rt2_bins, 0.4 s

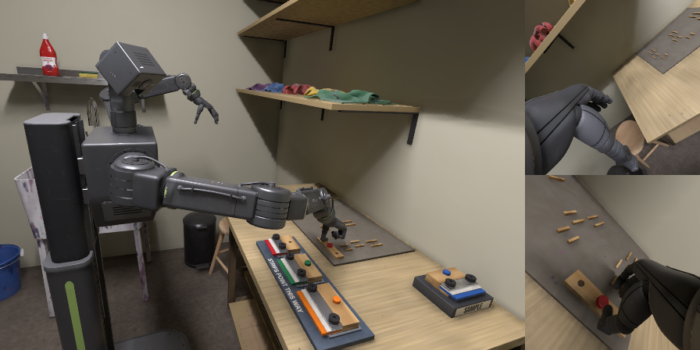R 687 -174 42, 0 0 -100, 100 4 0, 17, tips 14 19 90, 14 60 91, 5 37 62, -8 34 55, -18 33 50. L 378 449 372, 0 0 -100, -100 0 0, 81, tips 13 10 103, 18 -89 104, 3 -90 105, -11 -90 102, -24 -88 86. Base. Camera 95 -868 559, 39 87 -31, 92 -39 6

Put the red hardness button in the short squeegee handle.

0 128 128 123 128 128 128 200 128 128 128 128 128 128 128 128 128 128 128 128 128 128 128 128 128 128 128 128 128 0 128 128 128 128 128 128 128 128 128 128 128 128 128 128 128 128 128 128
